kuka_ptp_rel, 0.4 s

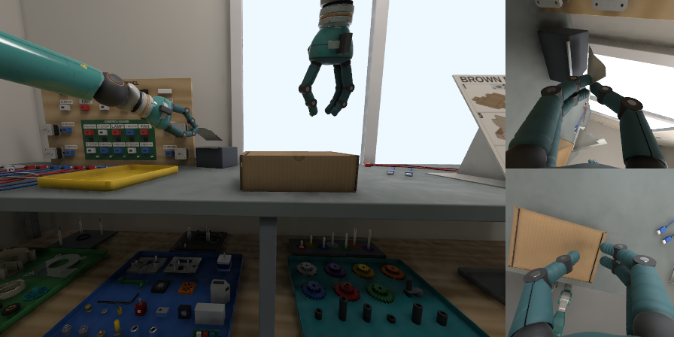R joints 140 60 -86 84 -83 87 -54, 631 -138 970, 30 0 -95, 30 -95 10, 29, tips 0 -24 145, 12 23 147, -12 23 147. L joints 113 72 -83 73 -45 13 -34, 809 218 939, 79 -53 -30, 29 -11 95, 0, tips 0 8 145, 12 -5 147, -12 -7 146. Torso joints 315. Base. Head 2 8. Camera 179 3 896, 99 3 -14, 3 -100 0

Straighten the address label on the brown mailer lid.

R: PTP_REL {A1 0.01, A2 0.12, A3 0.01, A4 0.14, A5 0.01, A6 -0.01, A7 0.03}
R: GRIP(29.6)
L: PTP_REL {A1 4.71, A2 0.86, A3 -7.15, A4 3.15, A5 -1.69, A6 -3.62, A7 5.71}
